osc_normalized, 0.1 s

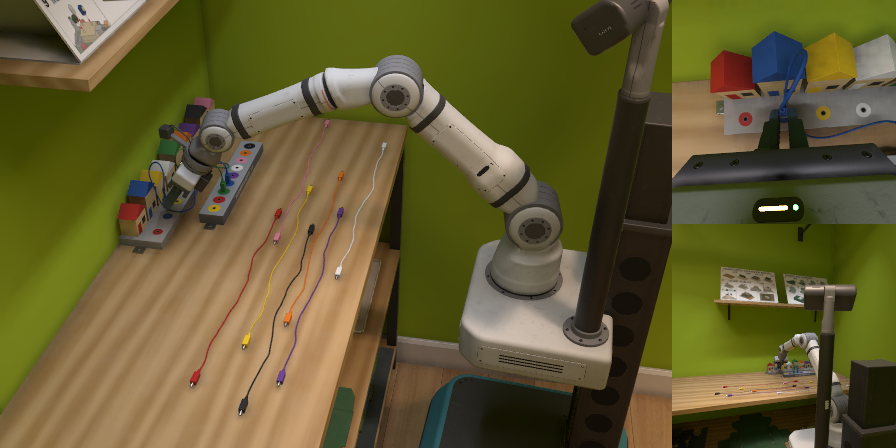R 821 121 62, 57 4 -82, 7 -100 0, 10. Base. Camera 44 1519 1080, 23 -79 -57, -96 -27 -1

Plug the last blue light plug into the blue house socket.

[0.001, 0.000, -0.020, 0.000, 0.000, 0.000, 1.00, 0.000, 0.000, 0.000]
